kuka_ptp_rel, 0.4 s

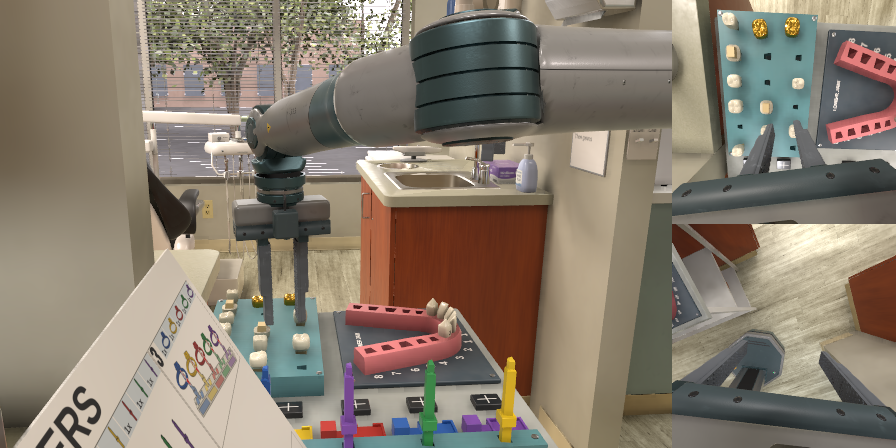R joints 100 48 -82 125 -76 98 -101, 477 -213 228, 0 0 -100, 0 -100 0, 128. L joints 92 54 -102 88 92 -79 -15, 644 403 54, -1 -1 -100, -76 -65 1, 35. Torso joints 751. Base. Camera 246 1055 374, 42 -87 -24, -90 -44 0

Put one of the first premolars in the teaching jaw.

L: PTP_REL {A1 -3.02, A2 -1.09, A3 0.40, A4 -5.57, A5 -0.06, A6 2.03, A7 -11.22}
